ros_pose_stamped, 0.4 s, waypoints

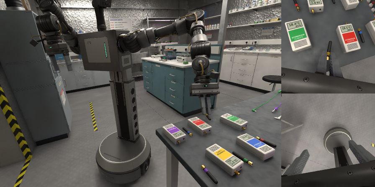R 454 55 1121, -3 3 -100, -2 -100 -3, 102. L 327 733 928, 53 22 -82, 38 -93 0, 8. Camera 897 736 1223, -82 -45 -35, -45 89 -7
right_pose: {position: {x: 0.4540, y: 0.0548, z: 1.1208}, orientation: {x: -1.000, y: 0.011, z: 0.014, w: 0.015}}
right_gripper: {position: 0.1019}
left_pose: {position: {x: 0.3268, y: 0.7334, z: 0.9277}, orientation: {x: -0.935, y: -0.183, z: -0.297, w: 0.058}}
left_gripper: {position: 0.0081}

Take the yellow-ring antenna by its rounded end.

right_pose: {position: {x: 0.4510, y: 0.0996, z: 1.1087}, orientation: {x: -0.991, y: 0.063, z: 0.076, w: 0.095}}
right_gripper: {position: 0.0800}
left_pose: {position: {x: 0.3382, y: 0.6974, z: 0.9701}, orientation: {x: -0.941, y: -0.093, z: -0.323, w: 0.038}}
left_gripper: {position: 0.0000}
